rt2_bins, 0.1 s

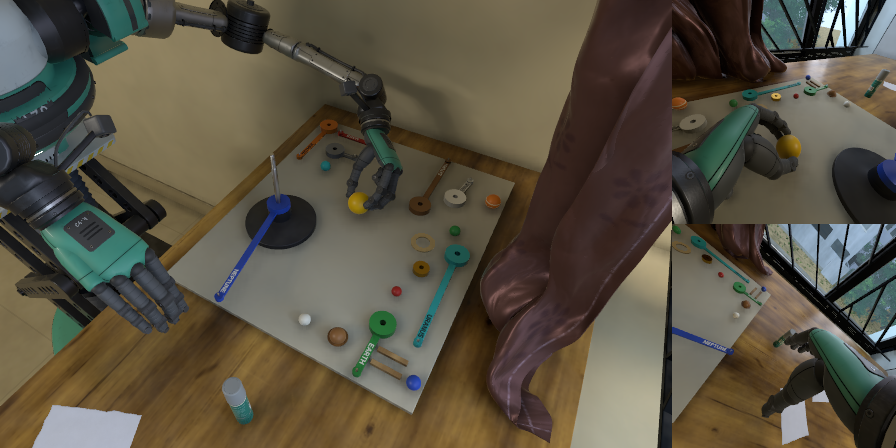R 462 -119 172, 0 0 -100, 100 0 0, 96, tips 15 -12 123, 21 106 124, 4 106 125, -13 107 122, -28 104 102. L 571 287 49, -14 -68 -72, -96 27 -7, 35, tips 16 -20 125, 23 -70 125, 6 -70 125, -10 -43 56, -22 -42 51. Base. Camera 835 -269 641, -34 58 -74, 86 50 0

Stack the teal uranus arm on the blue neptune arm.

0 128 128 128 128 128 128 0 128 128 128 128 128 128 128 128 128 128 128 128 128 128 128 129 127 125 120 130 127 203 128 128 128 128 128 128 128 128 128 128 128 128 128 128 128 128 128 128
